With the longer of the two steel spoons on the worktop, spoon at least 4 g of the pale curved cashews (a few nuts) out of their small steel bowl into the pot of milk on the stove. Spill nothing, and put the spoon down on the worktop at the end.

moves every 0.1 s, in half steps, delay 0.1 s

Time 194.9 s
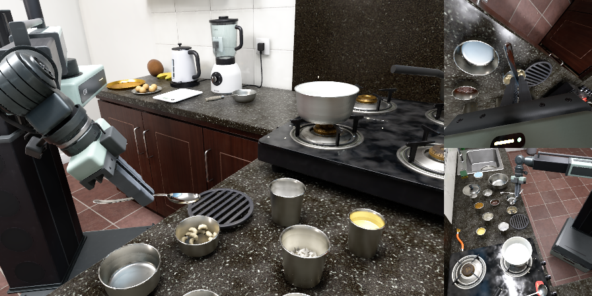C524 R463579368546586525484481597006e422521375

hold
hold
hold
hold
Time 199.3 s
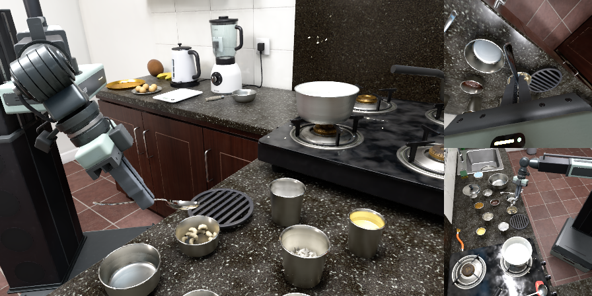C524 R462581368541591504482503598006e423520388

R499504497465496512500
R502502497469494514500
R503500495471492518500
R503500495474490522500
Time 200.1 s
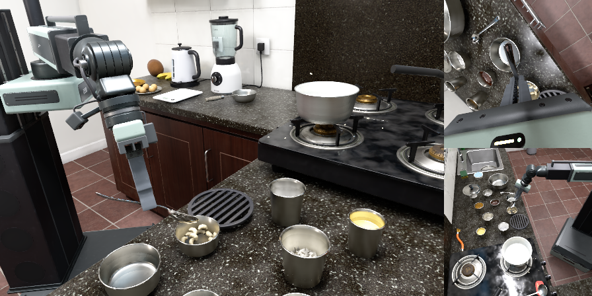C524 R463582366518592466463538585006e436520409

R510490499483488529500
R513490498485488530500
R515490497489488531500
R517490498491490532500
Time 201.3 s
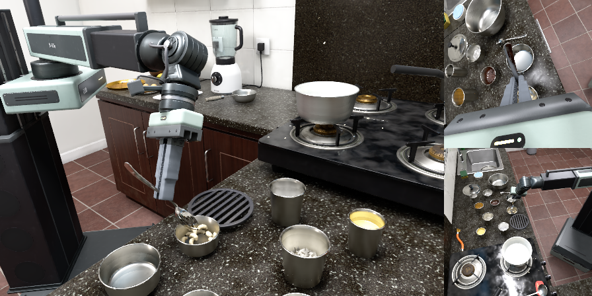C524 R470577365482585450432526568006e464520416

R500498500
R500496500
hold
hold
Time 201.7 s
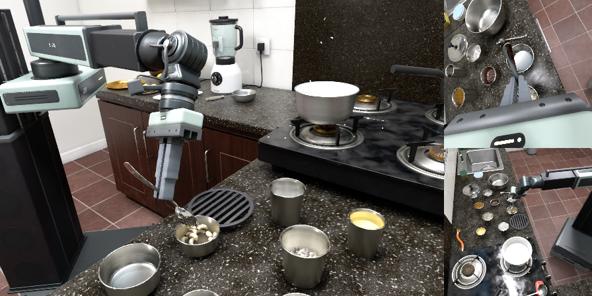C524 R470577365483585450432526568006e464520416

hold
hold
hold
hold
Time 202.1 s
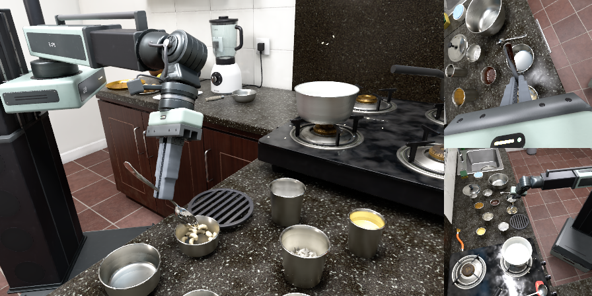C524 R470577365483585450432526568006e464520416

hold
hold
hold
hold
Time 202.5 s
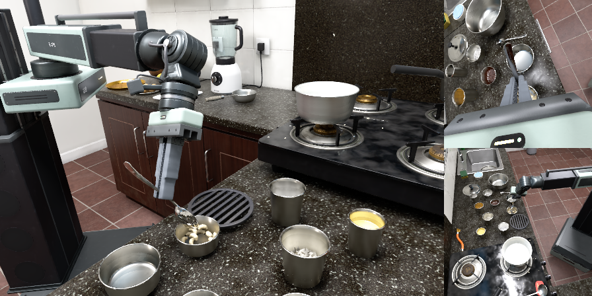C524 R470577365483585450432526568006e464520416

hold
hold
hold
hold
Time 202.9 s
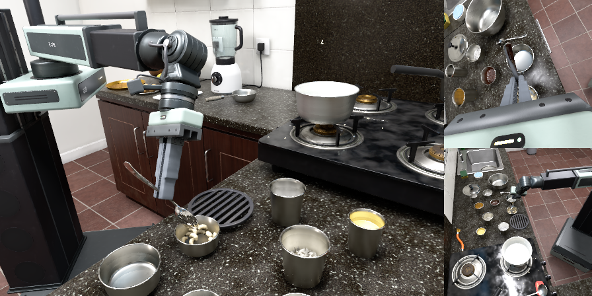C524 R470577365483585450432526568006e464520416

hold
hold
R500502500
R500504500
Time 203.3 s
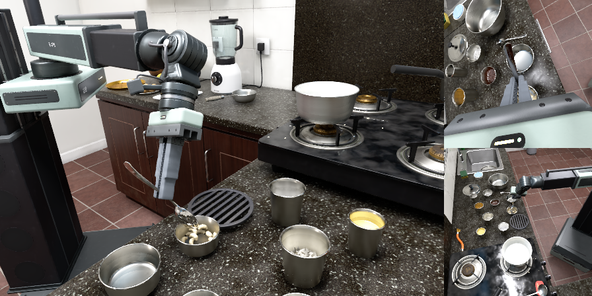C524 R470577365483585450432526568006e464520416

R500504500
R500504500
R500506500
R500506500
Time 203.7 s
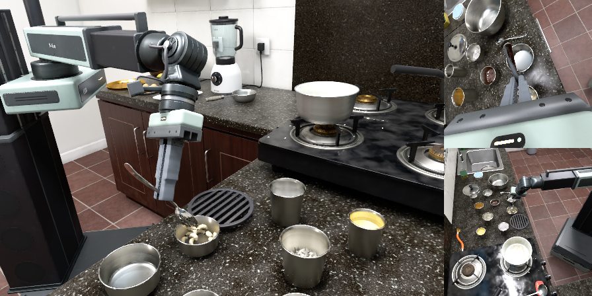C524 R470578365483585450432526568006e464521416

R500506500
R500508500
R500508500
R500508500
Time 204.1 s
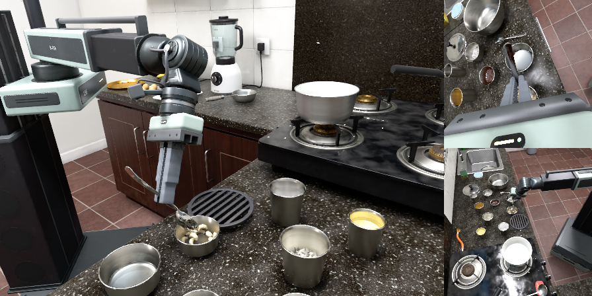C524 R470579365483585450432526568006e464522416

R500508500
R500510500
R500510500
R500510500
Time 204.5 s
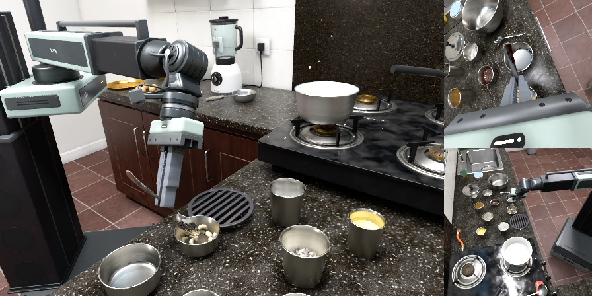C524 R470581365483585450432526568006e464524416

R500510500
R500510500
R500510500
R500510500
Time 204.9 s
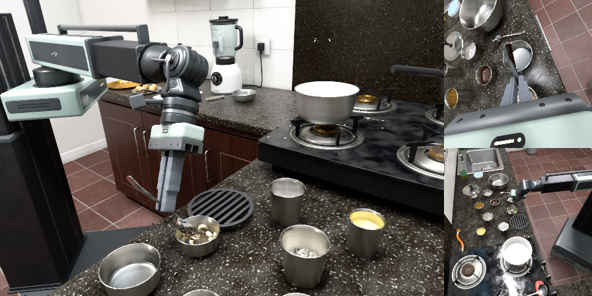C524 R470583365483585450432526568006e464527416

R500510500
R501510503
R501510503
R500508500
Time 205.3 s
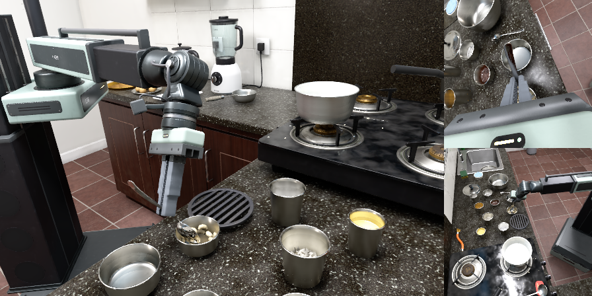C524 R470586365483585450432526568006e464529416

R498508499
R500508500
R500508500
R500498500
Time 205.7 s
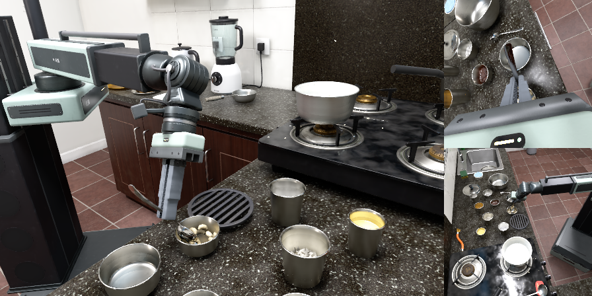C524 R470588365483585450432526568006e463531416

hold
hold
hold
hold
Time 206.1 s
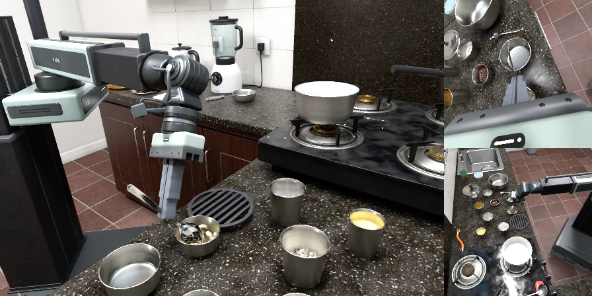C524 R470587365483585450432526568002e464531416

hold
hold
R500500500
R500502500
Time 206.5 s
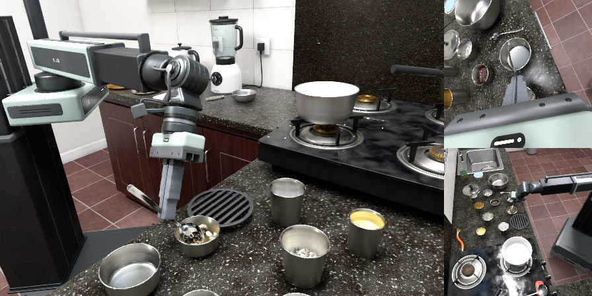C524 R470587365483585450432526568002e464531416

hold
R500502500
hold
hold
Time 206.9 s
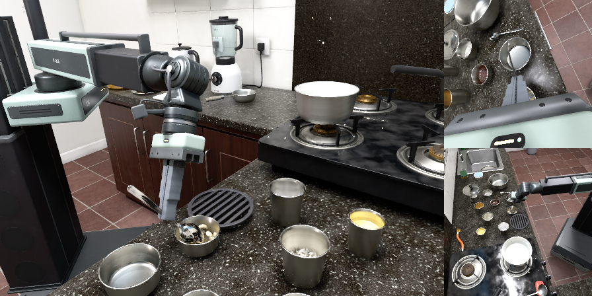C524 R470588365483585450432526568002e464531416

hold
hold
hold
R500504500
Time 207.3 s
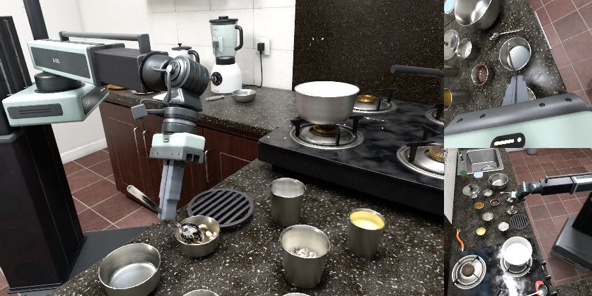C524 R470588365483585450432526568002e464531416

hold
hold
hold
hold
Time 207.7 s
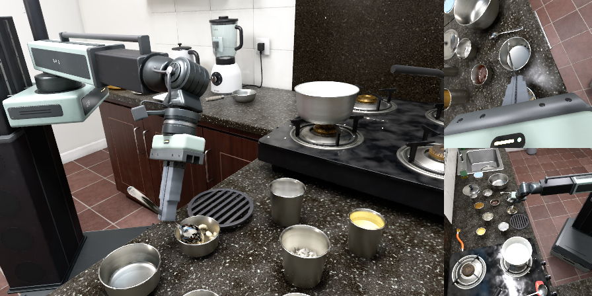C524 R470588365483585450432526568002e464532416

hold
hold
R500502500
hold
